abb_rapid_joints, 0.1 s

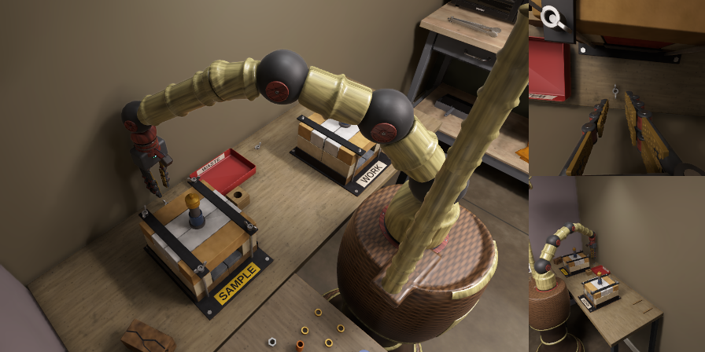R joints -34 45 19 56 0 59 22, 665 429 108, 1 0 -100, -21 98 0, 30. Torso joints 276. Base. Camera -110 685 981, 50 -45 -74, -67 -74 0
MoveAbsJ [-34.1,45.1,18.9,56.4,-0.3,58.9,22.3], vmax, fine, tool0;
g_MoveTo 30.2;
Set_torso [275.7];
Set_base [0.0,0.0,0.0];

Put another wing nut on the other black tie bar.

MoveAbsJ [-34.0,47.0,20.3,56.4,-0.1,55.2,22.2], vmax, fine, tool0;
